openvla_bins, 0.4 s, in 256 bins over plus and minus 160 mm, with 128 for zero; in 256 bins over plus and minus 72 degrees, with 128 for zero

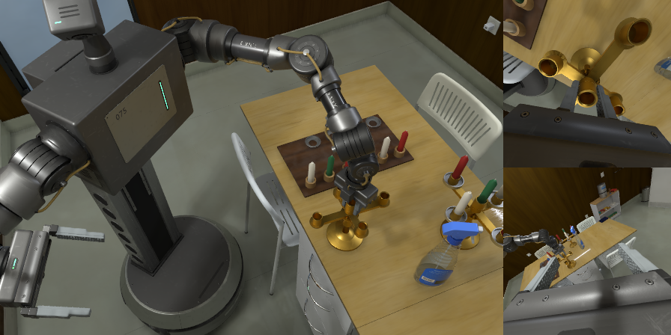R -260 170 671, 97 13 21, -1 87 -49, 110. L 287 112 1202, 6 62 78, 65 57 -50, 31. Camera 1195, -6 -62 -78

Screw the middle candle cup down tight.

128 128 128 128 128 128 255 128 128 128 133 178 191 0
